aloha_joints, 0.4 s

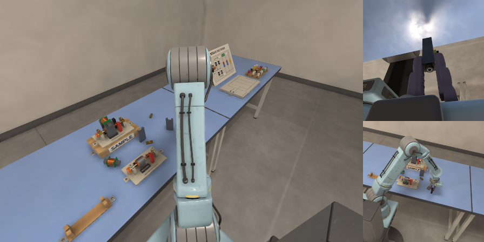R joints 44 29 -8 115 -4 41 -65, 353 -346 875, 0 -1 -100, -3 -100 1, 15. Torso joints 460. Base. Camera -4 121 1457, 50 -57 -65, -75 -66 0
[0.764, 0.512, -0.135, 2.008, -0.075, 0.719, -1.131, 0.20, 0.460, 0.000, 0.000, 0.000]

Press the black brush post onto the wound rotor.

[0.558, 0.355, -0.268, 1.946, -0.148, 0.995, -0.732, 0.00, 0.460, 0.000, 0.000, 0.000]
